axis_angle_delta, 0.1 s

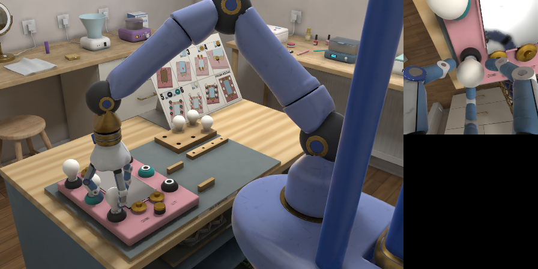R 401 304 105, -1 -1 -100, -69 -72 1, 53, tips 0 -35 146, 29 17 147, -30 18 147. Base. Camera -315 753 696, 61 -64 -46, -72 -69 1

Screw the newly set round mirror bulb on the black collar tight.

position: 0.1 0.0 0.0; rotation: -0.04 -0.06 -1.00 1.5; gripper: 4.3; thumb: 0.0 0.5 0.0; index: -0.5 -0.3 0.0; middle: 0.4 -0.3 0.0
base: 0.0 0.0 0.0
